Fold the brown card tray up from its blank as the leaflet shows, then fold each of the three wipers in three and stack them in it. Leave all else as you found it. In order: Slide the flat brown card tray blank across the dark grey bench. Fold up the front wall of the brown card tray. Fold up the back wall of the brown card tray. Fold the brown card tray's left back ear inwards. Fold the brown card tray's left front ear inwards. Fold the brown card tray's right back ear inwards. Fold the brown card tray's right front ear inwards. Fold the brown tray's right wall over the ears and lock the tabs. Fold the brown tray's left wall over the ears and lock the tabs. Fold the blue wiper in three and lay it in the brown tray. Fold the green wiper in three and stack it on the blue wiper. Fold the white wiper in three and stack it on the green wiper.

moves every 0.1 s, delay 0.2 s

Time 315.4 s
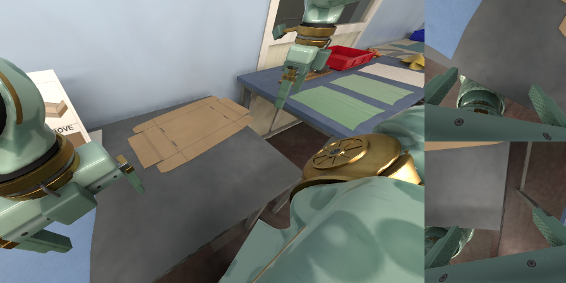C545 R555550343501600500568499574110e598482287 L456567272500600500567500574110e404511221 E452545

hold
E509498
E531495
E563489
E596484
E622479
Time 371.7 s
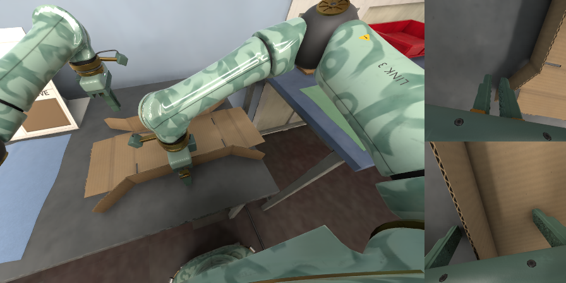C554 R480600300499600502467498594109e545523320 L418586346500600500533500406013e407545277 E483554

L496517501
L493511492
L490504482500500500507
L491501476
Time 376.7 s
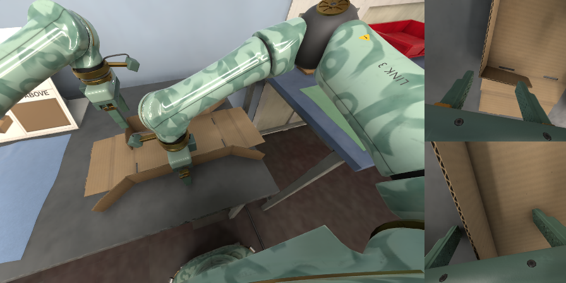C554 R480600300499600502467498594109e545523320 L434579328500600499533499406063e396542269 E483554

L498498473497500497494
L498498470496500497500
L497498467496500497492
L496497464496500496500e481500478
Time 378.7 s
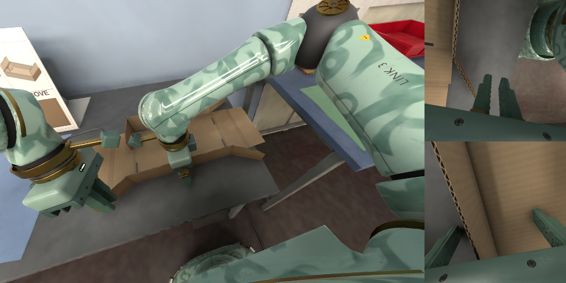C554 R480600300499600502467498594109e545523320 L446585267518596477530473409013e376545243 E483554

L503516497
L502510498
hold
hold
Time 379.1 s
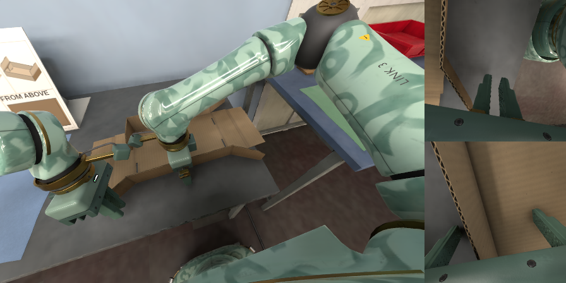C554 R480600300499600502467498594109e545523320 L448592265518596477530472409013e376549242 E483554

hold
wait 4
L486500506502500499500
L473500511505500498507
L473501515508499498500
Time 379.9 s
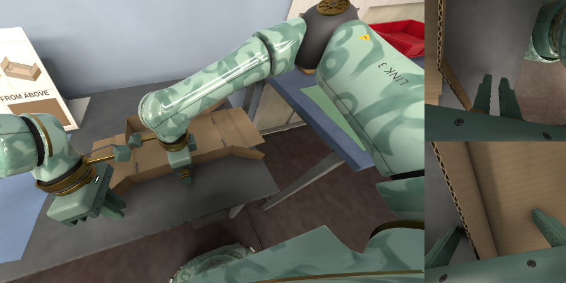C554 R480600300499600502467498594109e545523320 L445592266518596478529474408013e375549240 E483554

L479501518509499499520
L485500517510499500500
L492500515510498500520
L498501514509498499500
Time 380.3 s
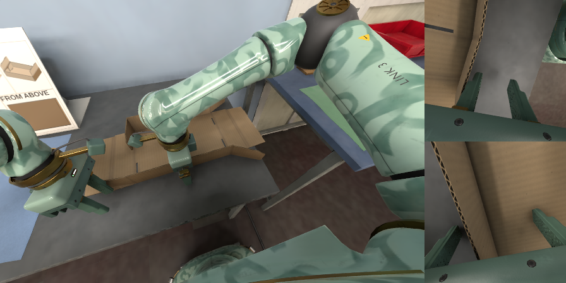C554 R480600300499600502467498594109e545523320 L436592273520598492530486406040e371550230 E483554

L502501515508498498518
L508500516507499498500
L513500517506499498507
L518501517504499497500
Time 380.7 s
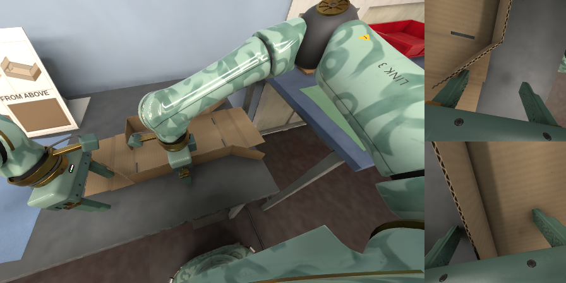C554 R480600300499600502467498594109e546523320 L437592280523597504532497405078e372552230 E483554

L521501516503500496497
L521500514502500496500e509511518
L520500512501500496486
L519500510
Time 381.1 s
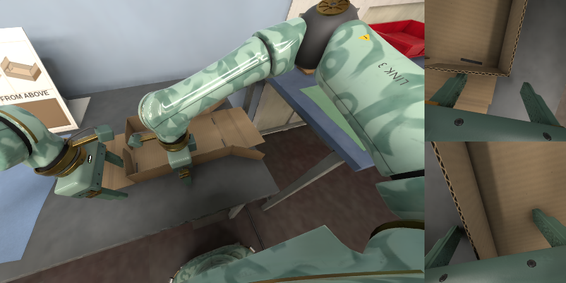C554 R480600300499600502467498594109e545523320 L445592286527596509533500406082e375555237 E483554

L519500510501500499482
L517500509
L516501506500500500484
L514500504
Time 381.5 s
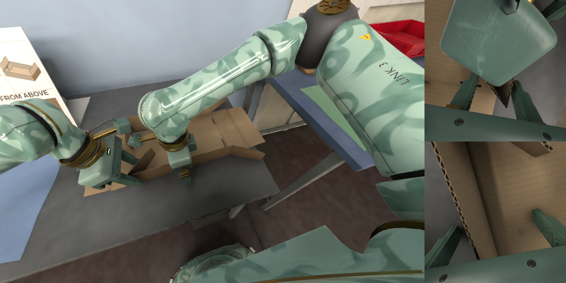C554 R480600300499600502467498594109e545523320 L453592290529595510533500406049e379557245 E483554

L512500502500500500484
L510500499
L508500498
L505500499
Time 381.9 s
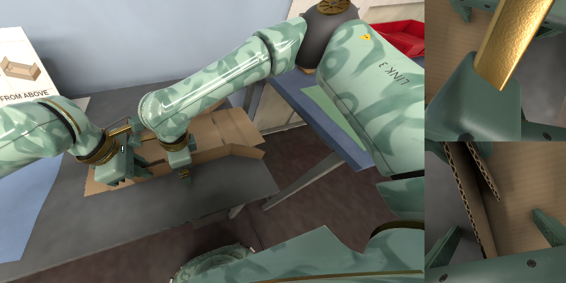C554 R480600300499600502467498594109e546523320 L459592291529595510533500406018e382557250 E483554

hold
L500501500
hold
hold
L495500501500500500527
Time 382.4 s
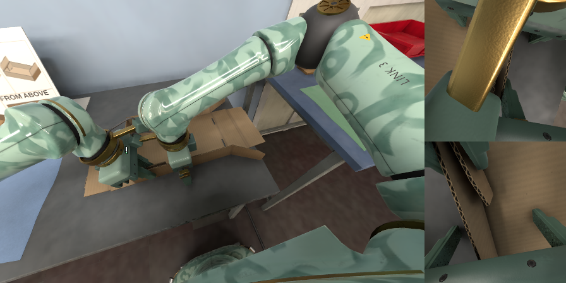C554 R480600300499600502467498594109e546523320 L460592290529595510533500406018e383557251 E483554

L489499502500500500540
L484495501500500500540
L482489499499500500514
L481482498
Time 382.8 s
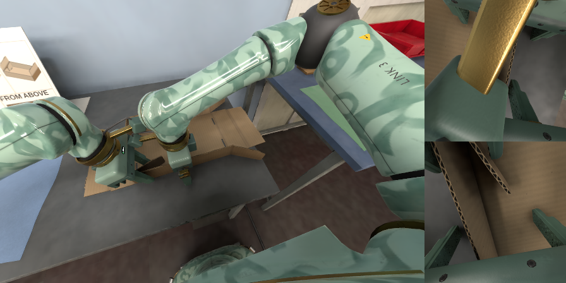C554 R480600300499600502467498594109e546523320 L457591291529595510533500406066e381556248 E483554

L483478499500500500495
L487478500
L492481502
L496490502
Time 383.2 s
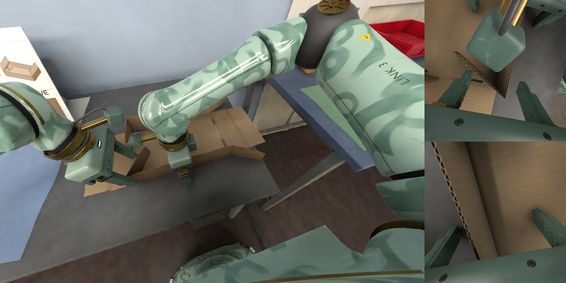C554 R480600300499600502467498594109e546523320 L449583290529595510533500406065e377550243 E483554

hold
L500500501
L500500501
hold
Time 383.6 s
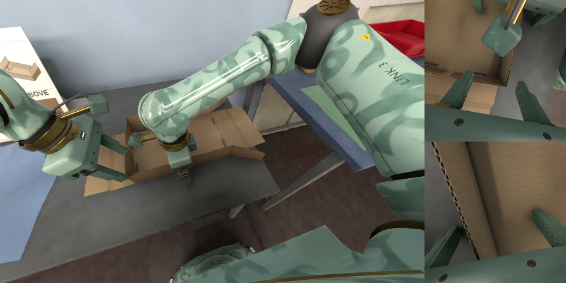C554 R480600300499600502467498594109e546523320 L448579290529595510533500406065e376548243 E483554

hold
R502495500
R504481500
R504469500
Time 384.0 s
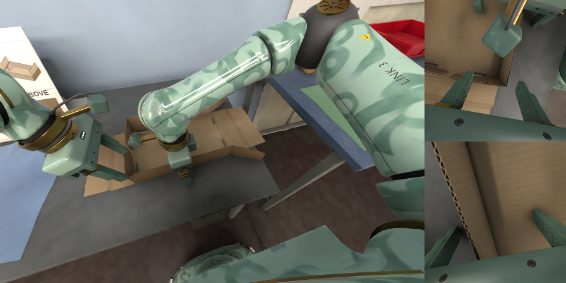C554 R480600300500600502467498594110e546522320 L448579290529595510533500406065e376548243 E483554

R504466500 L501499500500500500505
R503467501 L502500505499500502500
R503471502500500500494 L504501511499500504509
R506482510 L507501516498500506500
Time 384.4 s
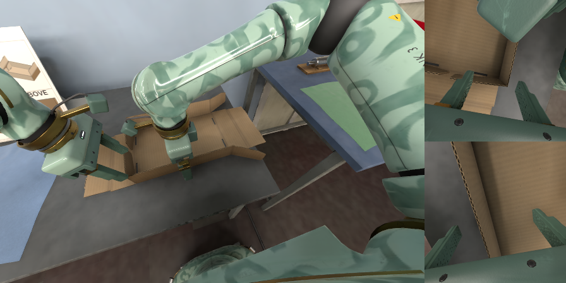C554 R482587300500600500467500594110e550513318 L448579290529595510533500406070e377547245 E483554

R508493518500500500492 L508501519498500507510
R509499525 L508501522498500507500e519495527
R509500528500500499490 L508501522498500507509
R511499531 L508501522498500508500
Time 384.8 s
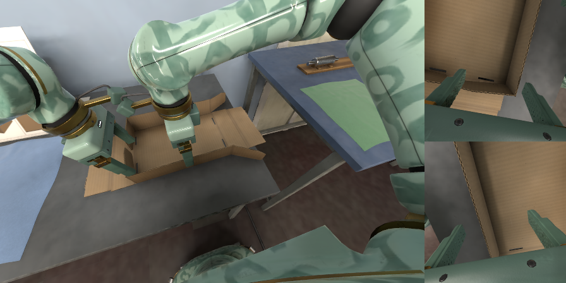C554 R485580306500600500467500594096e555512318 L451579298520598506533499406088e384544256 E483554

R512498534500500500489 L509500523498500508508
R514498537 L509500522498500507500
R514498538500500500488 L507500520498500507505
R514498539501500500500 L506500516499500506500
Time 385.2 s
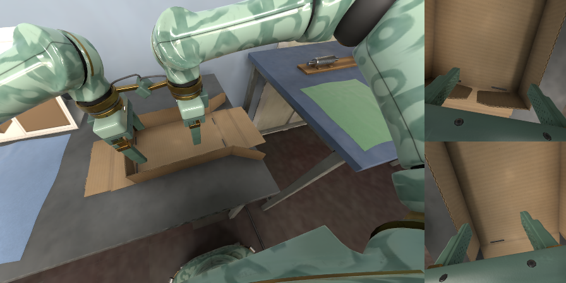C554 R489580321500600499467501594075e561515319 L454580308509600502533499406105e394540267 E483554

R513498541501500500488 L505502513499500505500
R511500542 L504511508
R509501542501500500488 L504520503
R506501541 L504524500
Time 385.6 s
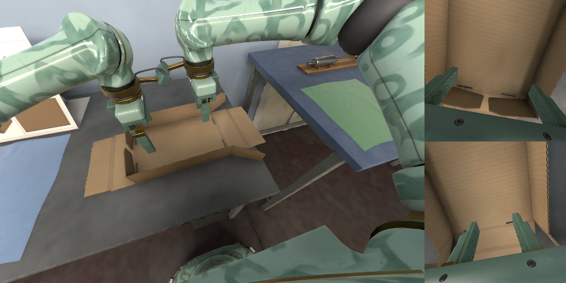C554 R496579339500600499467501594051e564519320 L457581315500600499533499406110e400539272 E483554

R505501540501500500489 L504524500e503522500
R505502539 L504524500
R504502537501500500492 L503524500
R503501534 L502517500
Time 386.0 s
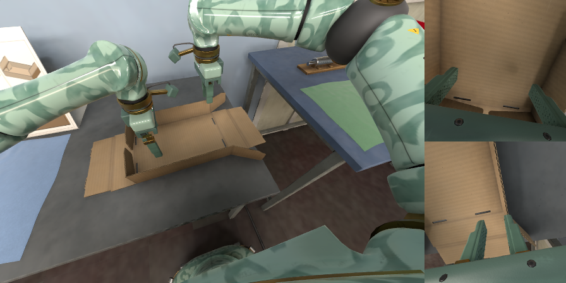C554 R499580357500600498466502594028e560523321 L459591316500600499533499406110e402547272 E483554

R503501531501500500493 L501509499
R503501527 L500506499
R502501521 L500506499
R500500512 L500507499
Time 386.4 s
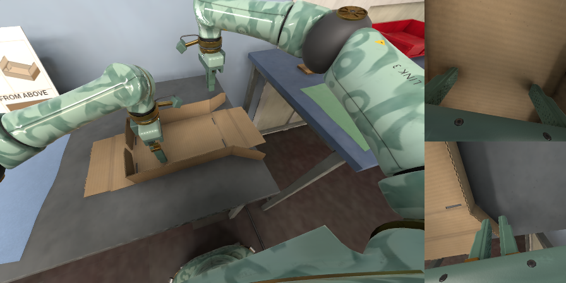C554 R501581372500600498466502594013e550527321 L459598316500600499533499406110e403551272 E483554

R499500504 L500509499
hold
L500509499
hold
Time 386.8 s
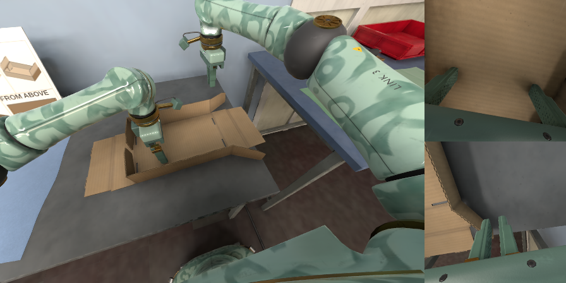C554 R502581377501600499466501594013e546529321 L459599316500600500533500406110e402552272 E483554

hold
hold
R499507501
R499516501
R500519500
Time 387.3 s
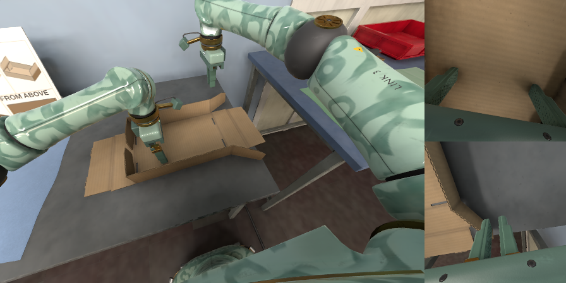C554 R502581377501600499466501594013e546529321 L459599316500600500533500406110e402552272 E483554

R500518500
R500518500
R501518500
R510511497e518500502
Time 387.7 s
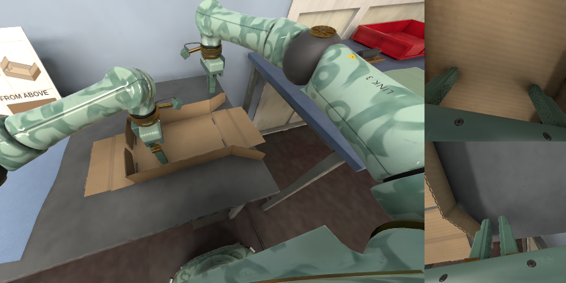C554 R501590377501600499466501594013e547534321 L459599316500600500533500406110e402552272 E483554

R518503492500500501507
R522499487
R520499484500500500521
R514499485
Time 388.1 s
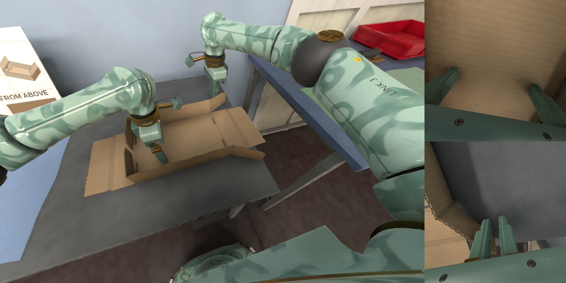C554 R507593374500600499466500594020e559533323 L459599316500600500533500406110e402552272 E483554

R509501486499500499520
R504502487
R498501486500500500519
R492500485
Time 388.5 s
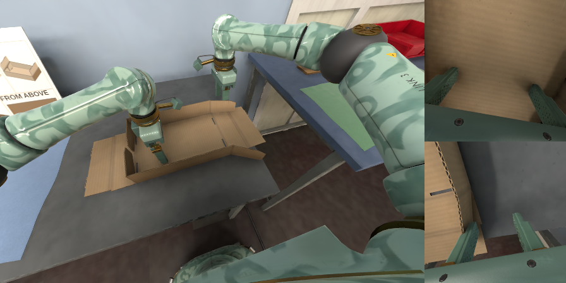C554 R512593367500600500467501594059e568531322 L459599316500600500533500406110e402552272 E483554

R488500485500500500507
R483500484
R479500484499500500497
R478501486
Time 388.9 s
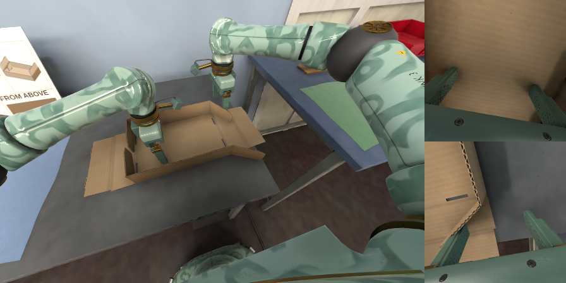C554 R508593360500600500467500594085e568530322 L459599316500600500533500406110e402552272 E483554

R480501489500500500483
R481500490e486495500
R481500491499500500482
R482500493
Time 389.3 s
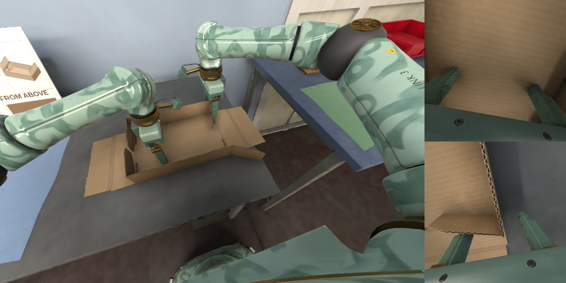C554 R499593355500600500467500594068e561529322 L459599316500600500533500406110e402552272 E483554

R484501495500500500484
R486500497
R487500498500500501484
R489500501
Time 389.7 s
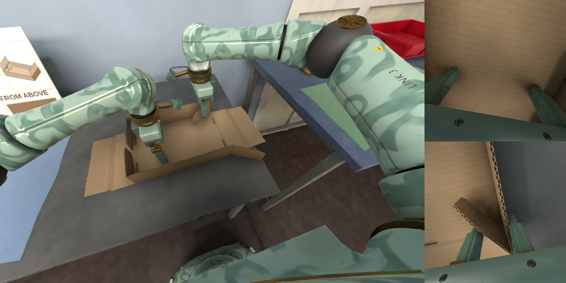C554 R491593351501600500467501594034e555529322 L459599316500600500533500406110e402552272 E483554

R490500501
R495500502
hold
hold
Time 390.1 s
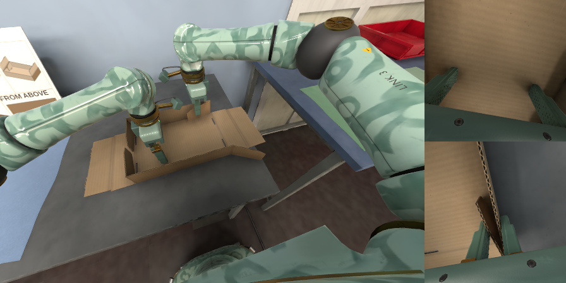C554 R487593352500600500467500594018e552529322 L459599316500600500533500406110e402552272 E483554

hold
hold
R505501500500500500527
R510500500500500500540
R515494501500500500533
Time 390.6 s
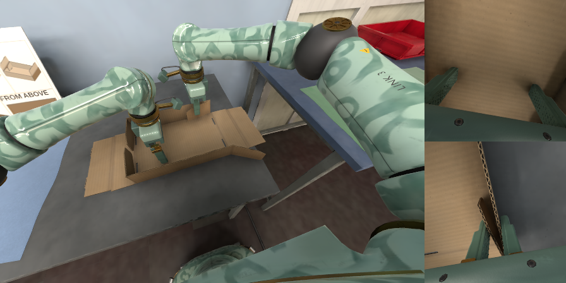C554 R488593352500600500467500594033e553529322 L459599316500600500533500406110e403552272 E483554

R518488503500500500512
R518482504
R517478503500500500495
R513478501
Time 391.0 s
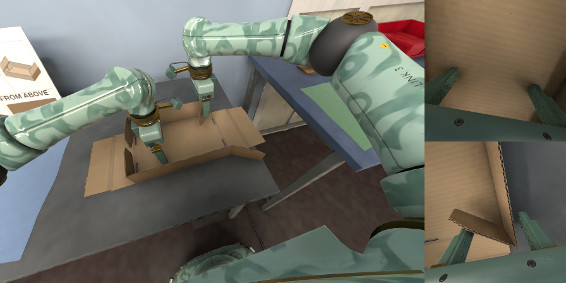C554 R495588353500600500467500594070e560526322 L459599316500600500533500406110e402552272 E483554

R508481499499500499500
R503489500
R501497501
hold
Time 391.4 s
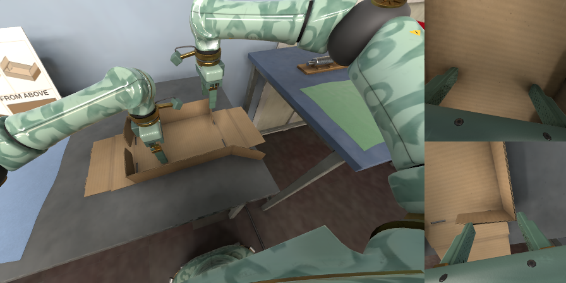C554 R499580353500600500467500594065e564522321 L459599316500600500533500406110e402552272 E483554

hold
hold
hold
hold
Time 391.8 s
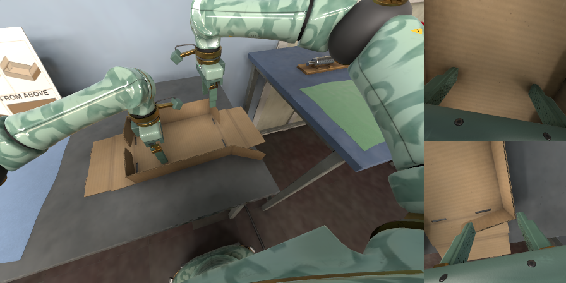C554 R499580353500600499467501594065e564522321 L459599316500600500533500406110e402552272 E483554

R506500494499500500496
R513499487498500499490
R518498483497500499500
R520498481497500499494
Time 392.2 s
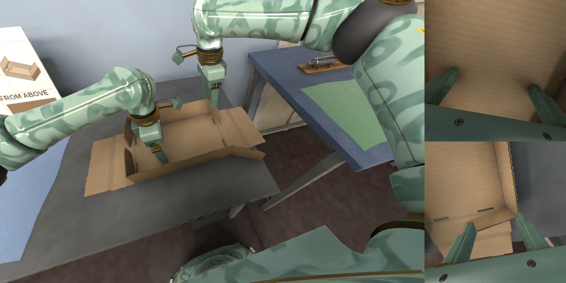C554 R502580350501600498467502594055e567521321 L459599316500600500533500406110e402552272 E483554

R523497478496500498500e524491494
R525497476495500498493
R526497474495500498500
R526497473495500498493
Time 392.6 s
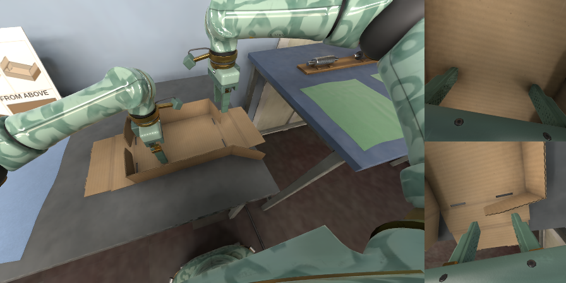C554 R512579340502600493467507594042e578518319 L459599316500600500533500406110e402552272 E483554

R521499469495500498500
R516502465494500498493
R511503463494500498500
R508504462494500498494
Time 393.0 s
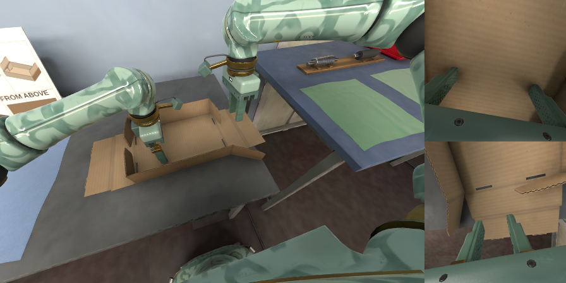C554 R521578326504599487467514593028e588517315 L459599316500600500533500406110e402552272 E483554

R507504463494500498500
R507504465495500498495
R507504468495500498500
R506503471495500498496
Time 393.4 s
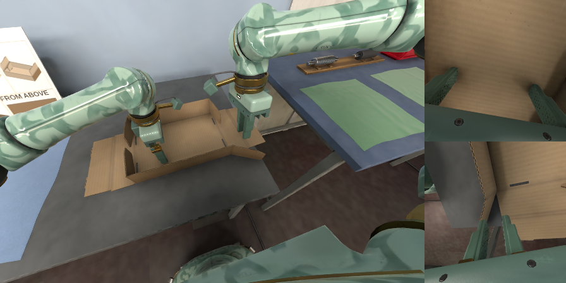C554 R525580310507598480468522592017e592517314 L459599316500600500533500406110e402552272 E483554

R505502475496500498500
R504502480497500499500
R502501488
hold
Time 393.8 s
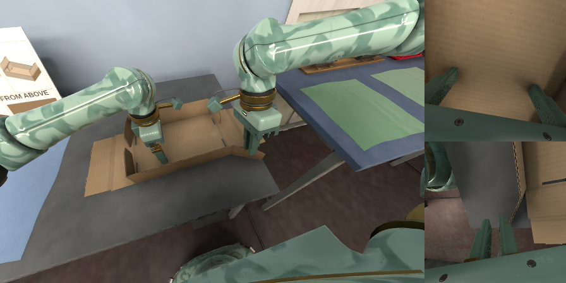C554 R527581298509596475468527591013e593516313 L459599316500600500533500406110e402552272 E483554

hold
hold
R501508498
R501516496
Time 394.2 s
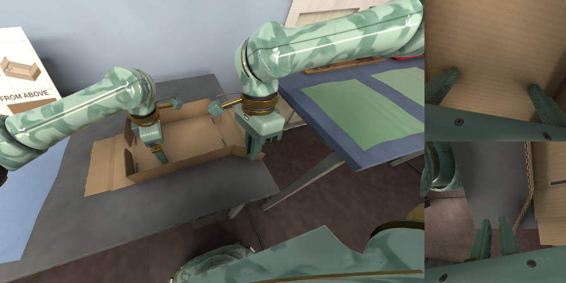C554 R527581297509596474468528591013e593516313 L459599316500600500533500406110e402552272 E483554

R501519496
R501518496
R502518496
R503517498
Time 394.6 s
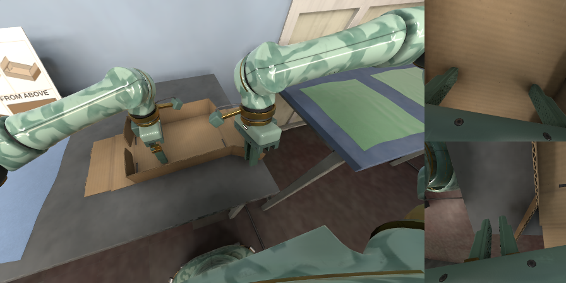C554 R528588295509596474468528591013e593521314 L459599316500600500533500406110e402552272 E483554

R509510510502500501500
R514503522504500502507
R512500528507500502500
R506500528508500502520
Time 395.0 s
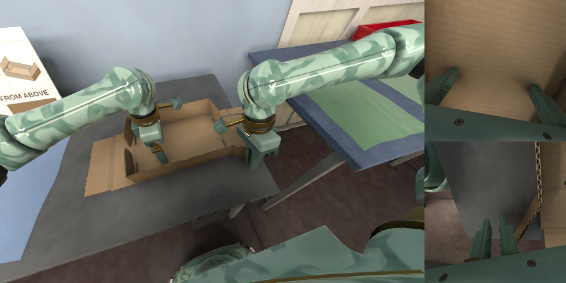C554 R532593299508597476468525591020e598525313 L459599316500600500533500406110e402552272 E483554

R500500523509500503500
R497500516509500503520
R493500512508500502500e498496501
R488500510507500502518
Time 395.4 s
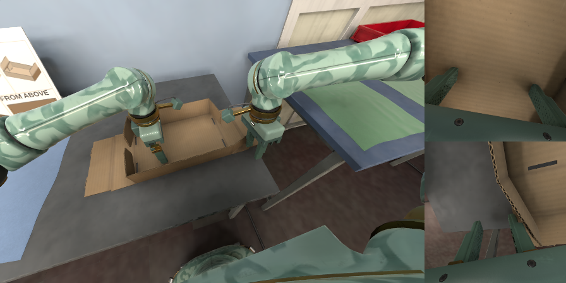C554 R533593309504599489467511594060e601526311 L459599316500600500533500406110e402552272 E483554

R483500507506500502500
R480500504505500502507
R477500501
R474500499501500501497
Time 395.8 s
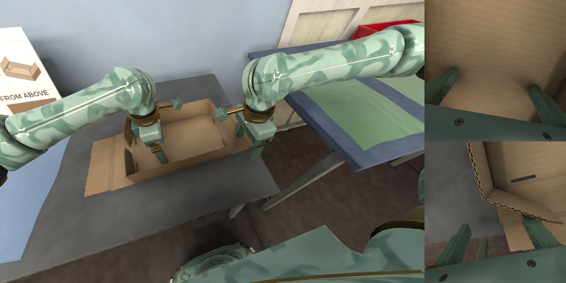C554 R526593312501600499467501594085e596524313 L459599316500600500533500406110e402552272 E483554

R475501498
R477500497500500500486
R478500497
R479500496500499501483
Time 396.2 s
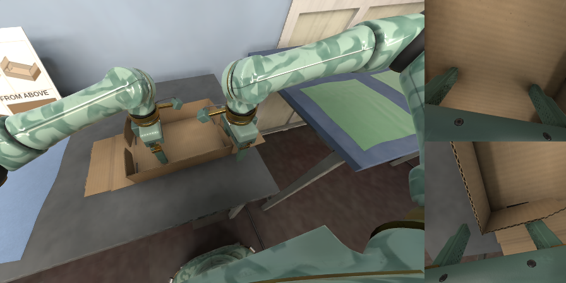C554 R515593311501600500467500594068e585523318 L459599316500600500533500406110e402552272 E483554

R482500495
R484500494499500500484
R487500494
R490500494500500500483
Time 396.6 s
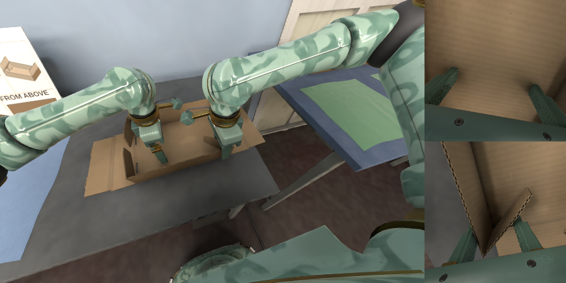C554 R507593309501600499467501594035e576522320 L459599316500600500533500406110e402552272 E483554

R492500493
R494500494
R497500496
hold
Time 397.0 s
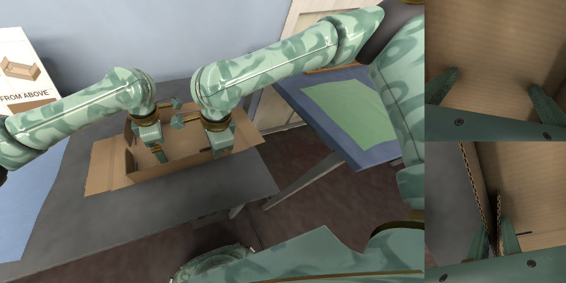C554 R504593306501600500467501594018e571521321 L459599316500600500533500406110e402552272 E483554

hold
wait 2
R504501504500500500527
R508500508500500500540
R512494510500500500540
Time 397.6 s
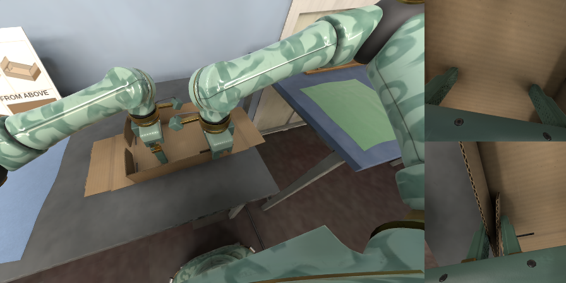C554 R503593306501600500467501594018e572521321 L459599316500600500533500406110e402552272 E483554

R515488510500500500514
R516482510
R514479509500500500495
R510478508
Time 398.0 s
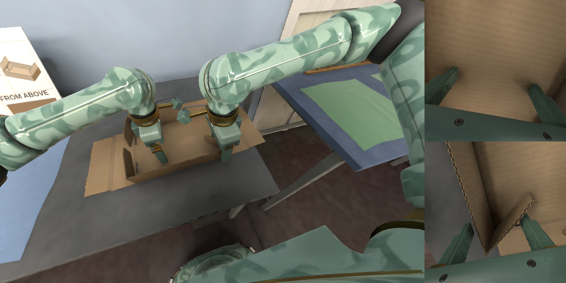C554 R509589310500600500467500594070e580519318 L459599316500600500533500406110e402552272 E483554

R506481506
R502489504
R500497502
hold
